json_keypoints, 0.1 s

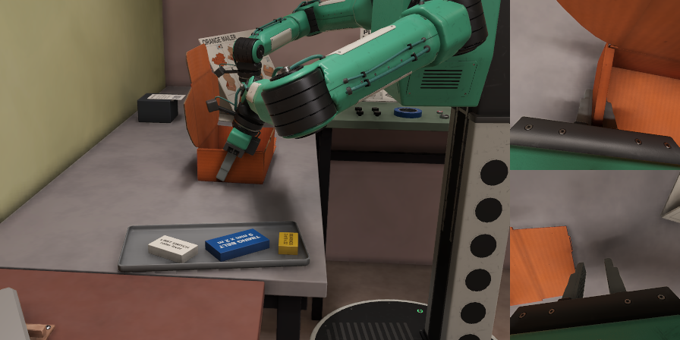R 458 -323 51, -4 -12 -99, -5 -99 12, 30. L 523 104 21, 42 -5 -91, -13 -99 0, 9. Base. Camera 458 1380 465, -1 -95 -32, -100 1 1
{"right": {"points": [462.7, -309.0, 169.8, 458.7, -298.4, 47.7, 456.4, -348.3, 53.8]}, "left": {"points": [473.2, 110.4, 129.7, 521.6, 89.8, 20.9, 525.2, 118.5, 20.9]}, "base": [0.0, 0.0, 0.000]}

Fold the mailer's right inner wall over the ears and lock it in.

{"right": {"points": [463.5, -308.7, 169.3, 459.4, -298.1, 47.2, 457.2, -348.0, 53.3]}, "left": {"points": [468.6, 109.9, 113.7, 523.9, 94.0, 7.9, 526.1, 113.8, 7.9]}, "base": [0.0, -0.1, 0.000]}
